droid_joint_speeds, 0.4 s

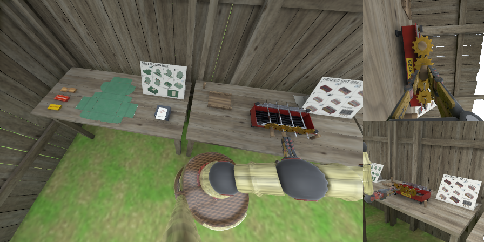R joints 104 49 27 97 98 88 -84, 169 -575 121, 93 -37 -2, 1 -1 100, 24. Torso joints 266. Base. Camera 32 172 919, 46 -8 -88, -18 -98 0

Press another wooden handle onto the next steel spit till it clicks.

[-0.10, 0.00, 0.00, -0.02, 0.10, -0.01, 0.01, 0.99, 0.000, 0.000, 0.000, 0.000]
